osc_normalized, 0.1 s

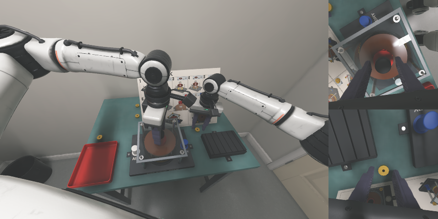R 528 -67 896, 0 0 -100, -4 100 0, 42. L 369 95 1004, 0 0 -100, -100 -3 0, 56. Base. Head 15 45. Camera 149 21 1367, 69 18 -71, 25 -97 0

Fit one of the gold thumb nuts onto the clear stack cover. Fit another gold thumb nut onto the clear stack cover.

[0.000, 0.000, 0.000, 0.000, 0.000, 0.000, 0.34, 0.006, 0.011, 0.066, 0.000, 0.000, 0.021, 0.35, 0.000, 0.000, 0.000, 0.000, 0.000]
